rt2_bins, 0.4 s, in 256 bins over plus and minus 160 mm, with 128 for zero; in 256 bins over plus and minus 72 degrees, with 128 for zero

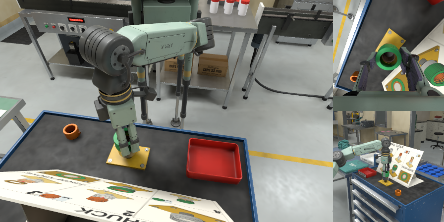R 797 -151 86, 0 0 -100, 94 34 0, 57. Base. Camera 1113 -79 504, -70 7 -71, 8 100 2

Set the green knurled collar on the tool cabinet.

0 128 128 135 128 128 128 158 128 128 128
